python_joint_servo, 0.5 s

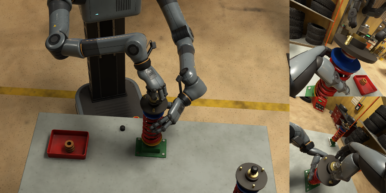R joints 73 30 -51 89 53 -79 41, 658 44 373, 0 0 -100, 90 43 0, 44, tips 17 17 124, 26 77 125, 6 77 125, -13 40 66. L joints 33 22 -13 80 81 -60 18, 663 42 232, -24 -85 -47, -96 28 -2, 96, tips 17 13 122, 29 -107 123, 6 -107 125, -13 -40 67. Torso joints 660. Base. Camera 1735 -347 1725, -61 20 -77, 27 96 3
right.servo_j([1.281, 0.530, -0.896, 1.555, 0.933, -1.384, 0.708])
right.gripper.move(0.044)
right.move_thumb(0.017, 0.017, 0.124)
right.move_index(0.026, 0.077, 0.125)
right.move_middle(0.006, 0.077, 0.125)
right.move_ring(-0.013, 0.040, 0.066)
left.servo_j([0.583, 0.382, -0.226, 1.403, 1.408, -1.043, 0.320])
left.gripper.move(0.096)
left.move_thumb(0.017, 0.013, 0.122)
left.move_index(0.029, -0.107, 0.123)
left.move_middle(0.006, -0.107, 0.125)
left.move_ring(-0.013, -0.040, 0.067)
torso.move(0.660)
base.move(0.000, 0.000, 0.000)

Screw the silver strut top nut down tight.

right.servo_j([1.282, 0.530, -0.875, 1.512, 1.015, -1.327, 0.529])
right.move_thumb(0.017, 0.016, 0.124)
right.move_middle(0.006, 0.077, 0.124)
left.move_index(0.029, -0.107, 0.124)
left.move_middle(0.006, -0.108, 0.124)
